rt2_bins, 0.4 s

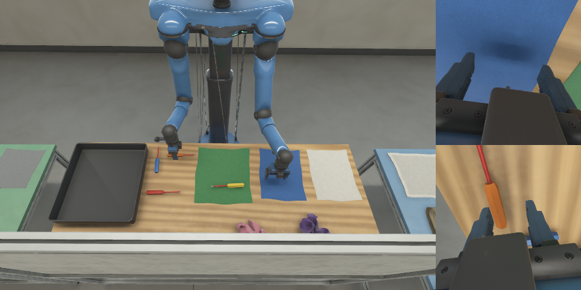R 384 -258 69, 0 1 -100, 100 1 0, 50. L 523 312 59, 0 0 -100, 0 -100 0, 94. Base. Camera 1092 -19 1278, -54 1 -84, 0 100 1

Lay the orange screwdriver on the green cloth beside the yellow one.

0 112 95 117 128 128 128 121 128 128 128 128 128 128 0 128 128 128
